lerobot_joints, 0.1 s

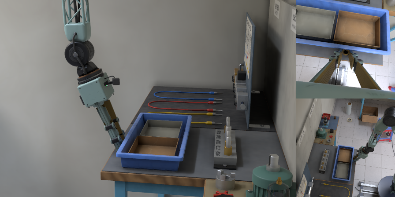R joints 10 40 136 -10 -20 1, 688 -95 31, 40 -1 -91, -2 -100 0, 28. Torso joints 162. Camera 974 -1686 609, -11 96 -25, 99 12 1
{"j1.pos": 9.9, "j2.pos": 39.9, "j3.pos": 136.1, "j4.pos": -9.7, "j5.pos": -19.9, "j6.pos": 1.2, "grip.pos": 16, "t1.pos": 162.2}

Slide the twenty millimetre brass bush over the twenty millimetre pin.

{"j1.pos": 10.0, "j2.pos": 39.4, "j3.pos": 136.6, "j4.pos": -9.8, "j5.pos": -20.0, "j6.pos": 1.2, "grip.pos": 0, "t1.pos": 162.2}
